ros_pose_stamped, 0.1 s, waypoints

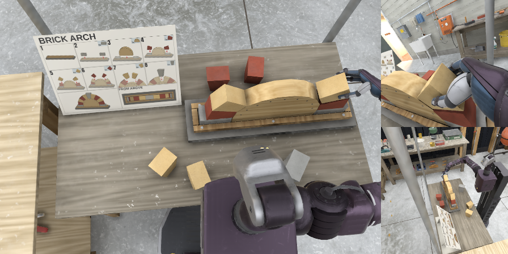R 451 -331 959, -11 87 -49, 99 13 1, 49, tips 12 8 105, 17 69 105, 3 69 105, -11 69 102, -24 76 92. Base. Camera 6 105 1873, 32 1 -95, 2 -100 0
pose: {position: {x: 0.4508, y: -0.3311, z: 0.9594}, orientation: {x: -0.568, y: -0.650, z: -0.337, w: 0.377}}
gripper: {position: 0.0487}
thumb: {thumb_x: 0.0116, thumb_y: 0.0079, thumb_z: 0.1046}
index: {index_x: 0.0174, index_y: 0.0690, index_z: 0.1054}
middle: {middle_x: 0.0032, middle_y: 0.0693, middle_z: 0.1055}
ring: {ring_x: -0.0107, ring_y: 0.0694, ring_z: 0.1023}
little: {little_x: -0.0236, little_y: 0.0756, little_z: 0.0916}
base: {forward: 0.0000, left: 0.0000, turn_left: 0.000}

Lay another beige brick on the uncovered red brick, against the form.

pose: {position: {x: 0.4504, y: -0.3292, z: 0.9527}, orientation: {x: -0.567, y: -0.650, z: -0.338, w: 0.377}}
gripper: {position: 0.0341}
thumb: {thumb_x: 0.0157, thumb_y: 0.0529, thumb_z: 0.0886}
index: {index_x: 0.0166, index_y: 0.0445, index_z: 0.1003}
middle: {middle_x: 0.0041, middle_y: 0.0562, middle_z: 0.1025}
ring: {ring_x: -0.0102, ring_y: 0.0628, ring_z: 0.1017}
little: {little_x: -0.0241, little_y: 0.0750, little_z: 0.0917}
base: {forward: 0.0005, left: -0.0006, turn_left: -0.001}
